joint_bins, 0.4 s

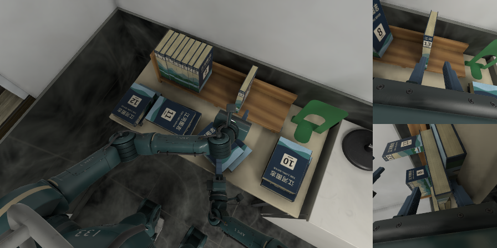R joints 54 36 -120 98 -61 -64 41, 463 -79 809, 89 44 -10, -9 -4 -99, 62. L joints 58 -3 -67 75 -3 -78 -113, 624 -71 985, 87 1 -50, 0 -100 -1, 36. Torso joints 417. Base. Camera 262 -112 1695, 30 24 -92, 49 -87 -7

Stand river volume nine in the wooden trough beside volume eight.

128 128 128 128 128 128 128 25 128 128 128 128 128 128 128 83 128 128 128 128
